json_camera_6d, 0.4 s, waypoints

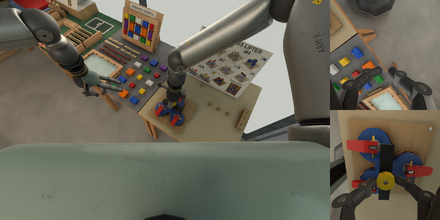R 46 -38 695, 0 42 91, 45 -81 37, 31, tips 0 -23 145, 23 102 130, 0 26 147, -23 103 129. L -314 -80 597, 0 43 90, -95 28 -13, 10, tips 0 15 145, 23 -102 129, 0 -13 146, -23 -102 129. Base. Camera 729, 0 -42 -91
{"right": {"position": [0.046, -0.038, 0.695], "rotation": [-0.895, -0.404, 0.190, 0.446, -0.813, 0.374], "gripper": 0.031, "thumb": [0.000, -0.023, 0.145], "index": [0.023, 0.102, 0.130], "middle": [0.000, 0.026, 0.147], "ring": [-0.023, 0.103, 0.129]}, "left": {"position": [-0.314, -0.080, 0.597], "rotation": [0.310, 0.860, -0.405, -0.951, 0.281, -0.131], "gripper": 0.010, "thumb": [0.000, 0.015, 0.145], "index": [0.023, -0.102, 0.129], "middle": [0.000, -0.013, 0.146], "ring": [-0.023, -0.102, 0.129]}, "base": [0.000, 0.000, 0.000]}

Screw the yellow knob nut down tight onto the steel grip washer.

{"right": {"position": [0.046, -0.036, 0.696], "rotation": [-0.626, -0.707, 0.328, 0.780, -0.568, 0.264], "gripper": 0.012, "thumb": [0.000, -0.009, 0.140], "index": [0.023, 0.095, 0.136], "middle": [0.000, 0.000, 0.138], "ring": [-0.023, 0.096, 0.135]}, "left": {"position": [-0.314, -0.080, 0.597], "rotation": [0.310, 0.860, -0.405, -0.951, 0.280, -0.132], "gripper": 0.011, "thumb": [0.000, 0.015, 0.144], "index": [0.023, -0.103, 0.129], "middle": [0.000, -0.013, 0.146], "ring": [-0.023, -0.102, 0.129]}, "base": [0.000, 0.000, 0.000]}
